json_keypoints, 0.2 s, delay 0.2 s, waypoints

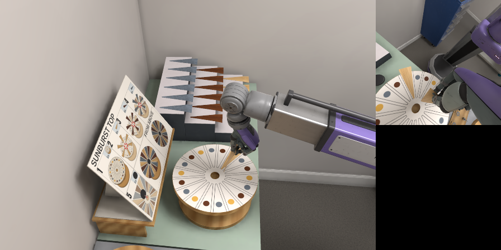R 613 -139 271, 43 -2 -90, -90 -5 -43, 0, tips 15 43 122, 23 54 121, 5 53 123, -8 29 64, -17 31 57. Base. Camera 633 624 1109, 12 -71 -69, -99 -13 -4
{"arm": {"points": [562.3, -136.7, 379.5, 622.5, -138.4, 275.2, 604.4, -139.3, 266.7], "thumb": [14.9, 42.9, 122.0], "index": [23.2, 54.4, 120.7], "middle": [4.9, 52.6, 123.1], "ring": [-7.6, 28.9, 64.0], "little": [-17.0, 31.4, 56.7]}, "base": [0.0, 0.0, 0.000]}

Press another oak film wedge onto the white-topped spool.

{"arm": {"points": [524.2, -133.0, 344.0, 587.7, -134.1, 241.7, 569.9, -135.1, 232.6], "thumb": [15.2, 56.8, 116.0], "index": [22.3, 48.1, 119.0], "middle": [5.4, 44.2, 119.4], "ring": [-7.8, 29.2, 62.6], "little": [-16.5, 31.5, 57.5]}, "base": [-0.3, 0.6, 0.000]}
